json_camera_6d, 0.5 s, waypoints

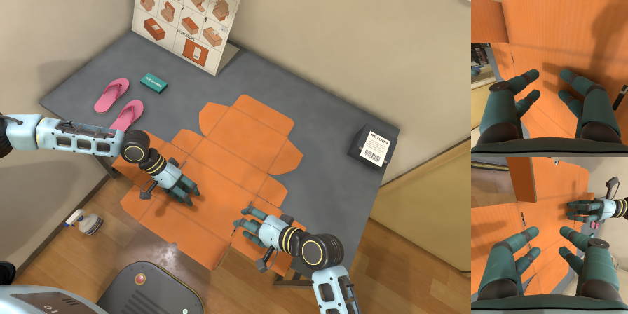R 29 175 688, -65 -6 76, -52 -70 -50, 30, tips 19 -23 131, 19 23 131, -19 23 131, -19 -23 131. L -144 118 790, 49 66 57, -71 -8 70, 29, tips 19 23 131, 19 -23 131, -19 -23 131, -19 22 131. Base. Camera 1564, 11 -43 -90
{"right": {"position": [0.029, 0.175, 0.688], "rotation": [-0.558, 0.717, -0.419, -0.521, -0.695, -0.496], "gripper": 0.030, "thumb": [0.019, -0.023, 0.131], "index": [0.019, 0.023, 0.131], "middle": [-0.019, 0.023, 0.131], "ring": [-0.019, -0.023, 0.131]}, "left": {"position": [-0.144, 0.118, 0.790], "rotation": [-0.508, 0.751, -0.423, -0.705, -0.081, 0.704], "gripper": 0.029, "thumb": [0.019, 0.023, 0.131], "index": [0.019, -0.023, 0.131], "middle": [-0.019, -0.023, 0.131], "ring": [-0.019, 0.022, 0.131]}, "base": [0.000, 0.000, 0.000]}

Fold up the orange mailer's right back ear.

{"right": {"position": [0.179, 0.111, 0.788], "rotation": [-0.647, 0.653, -0.394, -0.437, -0.741, -0.509], "gripper": 0.029, "thumb": [0.019, -0.023, 0.131], "index": [0.019, 0.023, 0.131], "middle": [-0.019, 0.023, 0.131], "ring": [-0.019, -0.023, 0.131]}, "left": {"position": [-0.145, 0.119, 0.794], "rotation": [-0.509, 0.749, -0.423, -0.705, -0.082, 0.704], "gripper": 0.036, "thumb": [0.019, 0.029, 0.133], "index": [0.019, -0.023, 0.131], "middle": [-0.019, -0.023, 0.132], "ring": [-0.019, 0.030, 0.132]}, "base": [0.000, 0.000, 0.000]}
